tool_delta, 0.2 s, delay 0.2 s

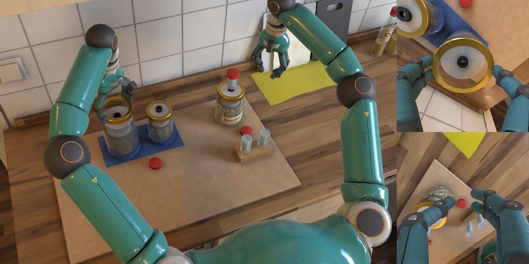R 232 823 928, 1 100 -1, 91 -1 -42, 24, tips 0 -21 145, 12 20 146, -12 20 147. L -214 828 767, 1 100 0, -53 0 -85, 87, tips 0 53 145, 12 -50 147, -12 -50 146. Base. Camera 1021, 2 77 64, 100 -2 0

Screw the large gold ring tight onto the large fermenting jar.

R500500500500500500501t500500500i500500500m500500500 L499499505500499500485t500484500i500513500m500513500 B500500500
